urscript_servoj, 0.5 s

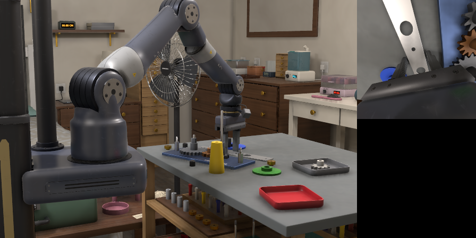R joints -30 62 64 0 54 90, 547 285 12, 0 0 -100, -87 -50 0, 52. Torso joints 465. Base. Camera -139 -1289 389, 30 94 -16, 95 -30 -1
servoj([-0.5294, 1.0848, 1.1086, -0.0003, 0.9490, 1.5754])
rq_move(134)
set_torso([0.465])
set_base([0.000, 0.000, 0.0000])

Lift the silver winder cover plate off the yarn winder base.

servoj([-0.5275, 1.0608, 1.1172, 0.0028, 0.9602, 1.5632])
rq_move(111)
set_base([0.000, 0.000, 0.0001])
